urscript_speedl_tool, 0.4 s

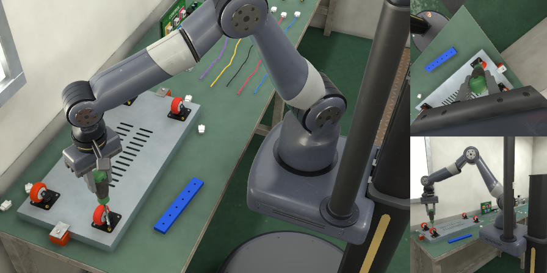R -229 865 735, 0 100 0, -73 0 -69, 31. Base. Camera 1049, 0 70 71, 100 0 0

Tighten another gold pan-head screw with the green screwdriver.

speedl(in_tool([-0.003, -0.004, -0.001, 0.00, 0.00, -2.14]), a=5)
rq_move(206)
set_base([0.000, 0.000, 0.000])
